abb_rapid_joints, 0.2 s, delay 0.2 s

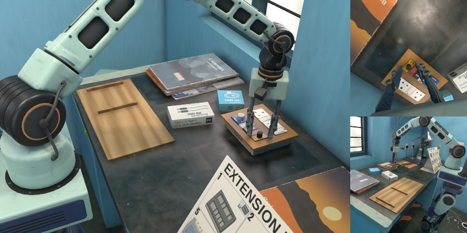R joints -23 53 -29 79 28 55 113, 618 50 72, 0 0 -100, -82 58 0, 45. Torso joints 435. Base. Camera 63 -614 705, 32 75 -58, 92 -40 0
MoveAbsJ [-22.6,52.5,-29.0,79.2,27.9,55.4,112.5], vmax, fine, tool0;
g_MoveTo 45.3;
Set_torso [435.5];
Set_base [0.0,0.0,0.0];

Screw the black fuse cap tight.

MoveAbsJ [-24.9,43.2,-30.0,86.7,25.5,52.2,107.8], vmax, fine, tool0;
g_MoveTo 45.2;
Set_base [-0.1,0.1,0.0];
